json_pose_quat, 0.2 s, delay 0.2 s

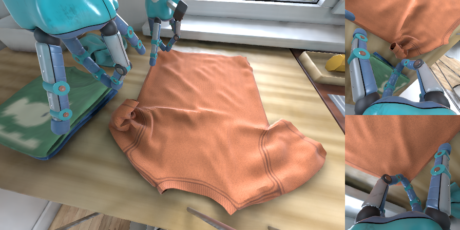R 512 21 52, 1 -2 -100, 35 94 -1, 0, tips 0 -6 123, 87 0 116, 0 5 123, -89 0 115. L 293 91 114, -1 -3 -100, -38 -92 3, 0, tips 0 6 122, 86 0 116, 0 -5 122, -87 0 116. Base. Head 0 56. Camera 148 0 240, 56 0 -83, 0 -100 0
{"right": {"position": [0.512, 0.021, 0.052], "rotation": [0.008, 0.176, 0.984, -0.007], "gripper": 0.000, "thumb": [0.000, -0.006, 0.123], "index": [0.087, 0.000, 0.116], "middle": [0.000, 0.005, 0.123], "ring": [-0.089, 0.000, 0.115]}, "left": {"position": [0.293, 0.091, 0.114], "rotation": [0.016, 0.981, -0.195, -0.004], "gripper": 0.000, "thumb": [0.000, 0.006, 0.122], "index": [0.086, 0.000, 0.116], "middle": [0.000, -0.005, 0.122], "ring": [-0.087, 0.000, 0.116]}, "base": [0.000, 0.000, 0.000], "head": [0.002, 0.979]}

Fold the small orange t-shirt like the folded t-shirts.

{"right": {"position": [0.511, 0.031, 0.049], "rotation": [0.010, 0.180, 0.984, -0.011], "gripper": 0.013, "thumb": [0.000, -0.015, 0.123], "index": [0.097, 0.000, 0.107], "middle": [0.000, 0.015, 0.123], "ring": [-0.093, 0.000, 0.111]}, "left": {"position": [0.300, 0.091, 0.106], "rotation": [0.014, 0.980, -0.197, -0.005], "gripper": 0.015, "thumb": [0.000, 0.016, 0.123], "index": [0.095, 0.000, 0.109], "middle": [0.000, -0.015, 0.123], "ring": [-0.096, 0.000, 0.109]}}
